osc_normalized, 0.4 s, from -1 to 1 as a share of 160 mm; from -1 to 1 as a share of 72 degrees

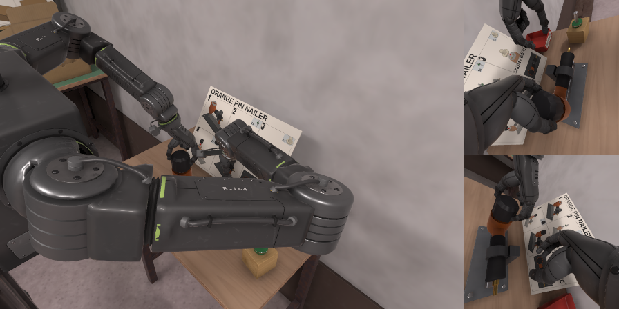R 482 -28 216, 0 0 -100, 64 77 0, 31, tips 13 18 104, 20 62 106, 5 61 105, -8 34 56, -18 33 50. L 432 121 191, -22 17 -96, -74 61 27, 54, tips 13 -7 105, 21 -73 105, 6 -74 105, -8 -35 48, -18 -35 43. Base. Camera 32 -501 795, 55 55 -63, 71 -70 1

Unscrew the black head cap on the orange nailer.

[0.000, 0.002, 0.000, 0.000, 0.000, 0.000, 0.21, 0.000, 0.000, 0.000, 0.000, 0.000, 0.000, 0.000, 0.000, 0.000, 0.000, 0.000, 0.000, 0.000, 0.000, 0.000, 0.002, -0.003, -0.003, 0.001, -0.006, 0.711, 0.04, 0.000, 0.000, 0.000, 0.000, 0.000, 0.000, 0.000, 0.000, 0.000, 0.000, 0.000, 0.000, 0.000, 0.000, 0.000, 0.000, 0.000, 0.000]
